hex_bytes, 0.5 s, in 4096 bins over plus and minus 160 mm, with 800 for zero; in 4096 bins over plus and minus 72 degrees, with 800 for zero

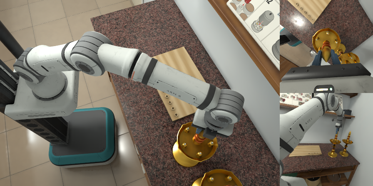R 206 720 210, 0 100 0, 94 0 -35, 30. Base. Camera 1060, -2 89 45, 100 2 0

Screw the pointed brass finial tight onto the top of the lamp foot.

8007FB802801802E89D41800800800
